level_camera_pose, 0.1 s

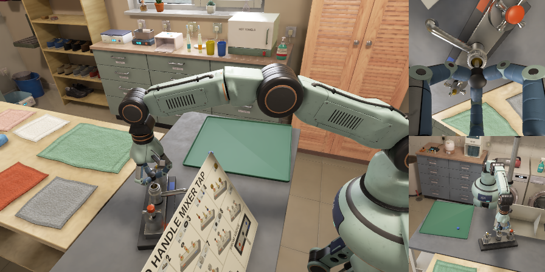R -188 579 592, 0 100 -1, -99 0 -12, 19, tips 0 -17 131, 16 9 132, -15 8 131. Base. Camera 738, -3 59 81, 100 5 0
R453645398500600499401500488019t500500500i500500500m500500500 B500500500

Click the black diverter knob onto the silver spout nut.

R453646398500600499401500488004t500508495i488493492m512493491
